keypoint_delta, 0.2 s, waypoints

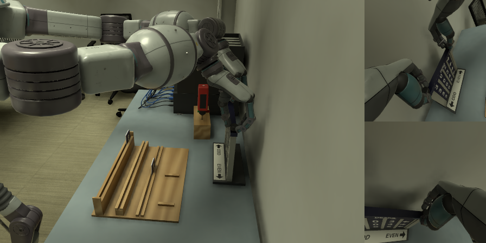R 160 422 778, 0 100 1, 87 0 -49, 17, tips 21 39 153, 30 75 154, 5 77 154. L 177 423 994, 0 100 1, -71 -1 70, 17, tips 23 -39 153, 30 -78 154, 5 -76 154. Base. Camera 1433, 0 47 88, 100 0 0

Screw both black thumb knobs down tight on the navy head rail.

R502499501516500496482500498t501508498i500494498m500498499 L501501501515499494483499504t500493498i500504499m500503499 B499500500
